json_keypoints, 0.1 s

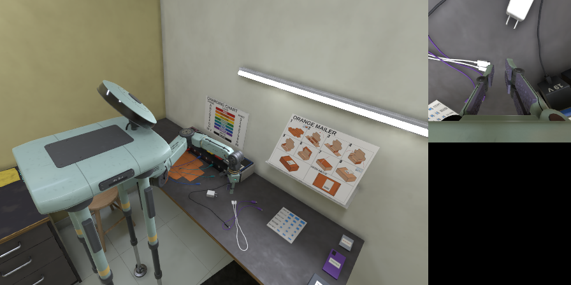R 615 -218 835, 0 0 -100, 55 84 0, 22. Base. Camera -204 -777 1808, 63 56 -55, 70 -71 8
{"arm": {"points": [614.6, -218.0, 955.4, 603.2, -235.7, 835.4, 626.2, -200.6, 835.4]}, "base": [0.0, 0.0, 0.000]}

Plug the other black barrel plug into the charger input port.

{"arm": {"points": [568.9, -257.6, 954.8, 553.3, -271.4, 834.7, 585.1, -243.9, 834.8]}}
